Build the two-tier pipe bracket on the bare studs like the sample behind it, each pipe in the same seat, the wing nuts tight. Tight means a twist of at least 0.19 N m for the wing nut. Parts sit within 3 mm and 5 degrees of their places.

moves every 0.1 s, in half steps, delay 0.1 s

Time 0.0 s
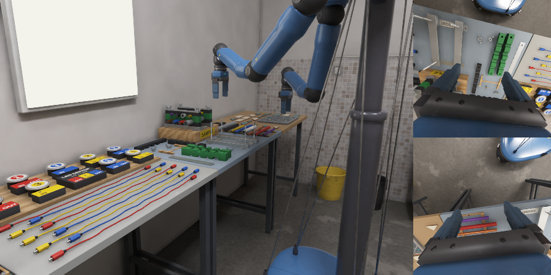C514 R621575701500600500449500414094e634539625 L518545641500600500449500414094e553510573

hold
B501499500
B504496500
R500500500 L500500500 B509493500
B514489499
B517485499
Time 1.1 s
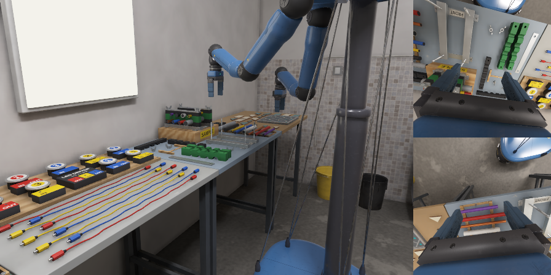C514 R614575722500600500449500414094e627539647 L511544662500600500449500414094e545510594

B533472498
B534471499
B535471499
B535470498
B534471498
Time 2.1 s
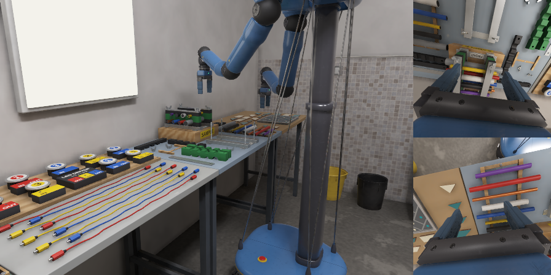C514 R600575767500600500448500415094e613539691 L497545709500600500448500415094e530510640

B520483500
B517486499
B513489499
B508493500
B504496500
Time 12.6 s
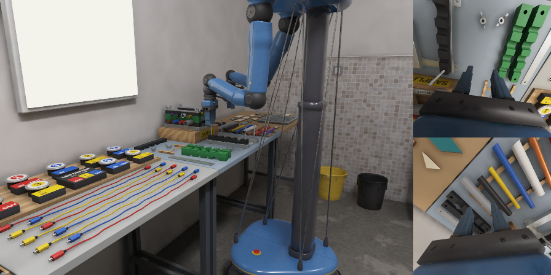C514 R539580788500600499557499418040e582524724 L503581648500600500448500415042e555541591

R405508518502446501500 L496496495
R426506513501458503500
R450502510501470503500
R477500506
R495498502500496500500
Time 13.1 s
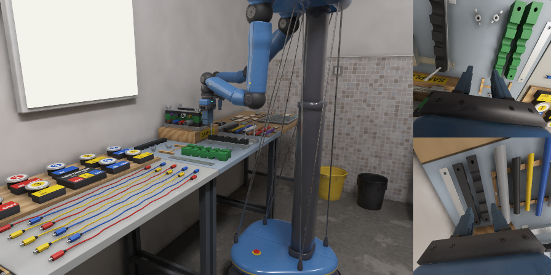C514 R518582792500600500585500447040e570512732 L501580647500600500448500415042e555541591

hold
hold
R500502500
R500510500e501510498 L500508500e500508500
R500522500e501526498 L500522500e500524500
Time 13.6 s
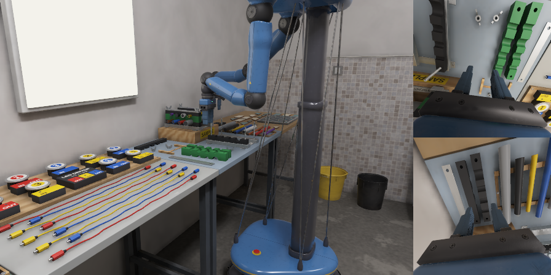C514 R518583792500600500585500447040e569513732 L502580647500600500448500415042e555542591

R501536498e501540498 L500538500e500538500
R500548500e500542500 L500548500e501542498
R500552500e499540502 L500552500e502542496
R500544500e500540500 L500546500e501540498
R500540500e500540500 L500540500e501540498
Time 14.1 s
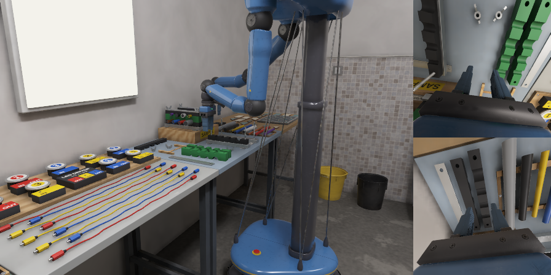C514 R518595792500600500585500447040e569523732 L502593647500600500448500415042e555553591

R500540500e500540500 L501538498e500540500
R500540500e500542500 L501538498e500540500
R500538500e501542498 L500540500e500542500
R500532500e501544498 L500534500e499542502
R500520500e502538496 L500520500e498534504
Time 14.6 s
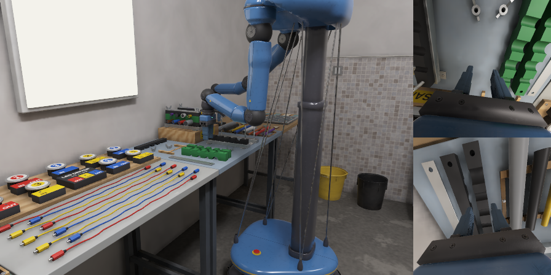C514 R518606792500600500585500447040e569535732 L502604647500600500448500415042e555564591

hold
hold
hold
hold
hold
